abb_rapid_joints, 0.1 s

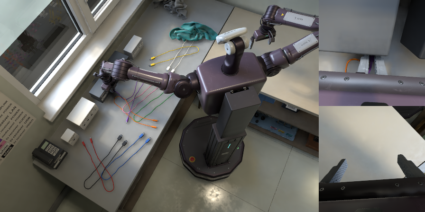R joints 3 120 4 135 -72 26 139, 328 -336 233, 0 0 -100, 0 100 0, 110. L joints -44 120 -13 79 -31 29 -27, 384 621 46, 2 2 -100, 73 -68 0, 11. Torso joints 708. Base. Camera -542 389 1561, 43 -3 -90, -23 -97 -8
T_ROB_R: MoveAbsJ [2.8,120.0,4.0,134.8,-72.3,25.5,139.2], vmax, fine, tool0;
T_ROB_R: g_MoveTo 110.0;
T_ROB_L: MoveAbsJ [-44.1,119.8,-12.8,79.1,-30.8,29.2,-26.7], vmax, fine, tool0;
T_ROB_L: g_MoveTo 10.5;
Set_torso [707.5];
Set_base [0.0,0.0,0.0];

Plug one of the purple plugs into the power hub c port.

T_ROB_R: MoveAbsJ [2.2,120.2,4.5,134.6,-72.1,25.6,139.3], vmax, fine, tool0;
T_ROB_L: MoveAbsJ [-46.2,120.2,-11.3,77.3,-30.3,29.2,-26.4], vmax, fine, tool0;
T_ROB_L: g_MoveTo 0.0;
